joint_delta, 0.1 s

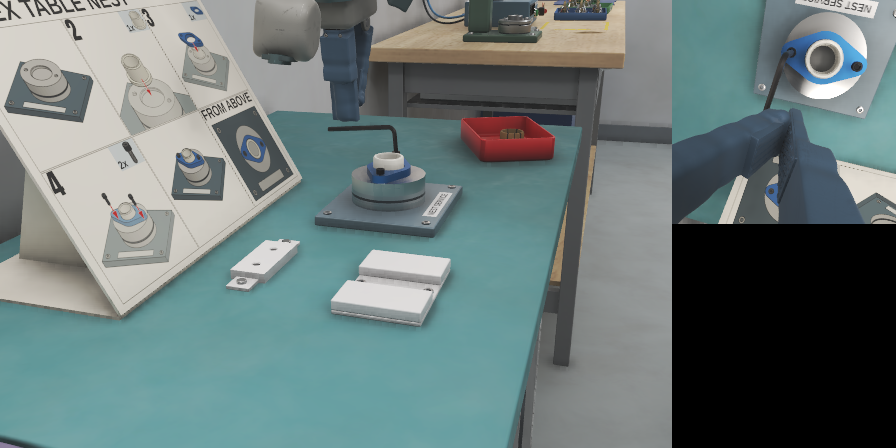R joints -20 51 88 -12 42 11, 624 183 115, 4 -14 -99, -31 94 -14, 0. Torso joints 315. Camera 19 829 297, 65 -67 -35, -72 -69 -2

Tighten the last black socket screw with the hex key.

R500510498498492502500
